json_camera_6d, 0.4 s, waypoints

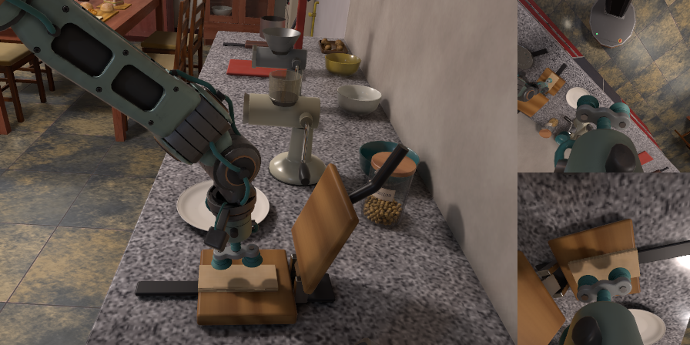R -34 139 703, 3 83 55, -100 7 -4, 40. L -346 -332 625, -6 86 51, -54 -46 71, 40. Camera 544, 6 -86 -51
{"right": {"position": [-0.034, 0.139, 0.703], "rotation": [0.074, 0.548, -0.833, -0.997, 0.067, -0.044], "gripper": 0.040}, "left": {"position": [-0.346, -0.332, 0.625], "rotation": [-0.837, 0.237, -0.493, -0.543, -0.455, 0.705], "gripper": 0.040}}

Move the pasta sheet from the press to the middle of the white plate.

{"right": {"position": [-0.033, 0.162, 0.721], "rotation": [0.071, 0.549, -0.833, -0.997, 0.067, -0.041], "gripper": 0.040}, "left": {"position": [-0.347, -0.332, 0.625], "rotation": [-0.837, 0.237, -0.493, -0.544, -0.455, 0.705], "gripper": 0.040}}
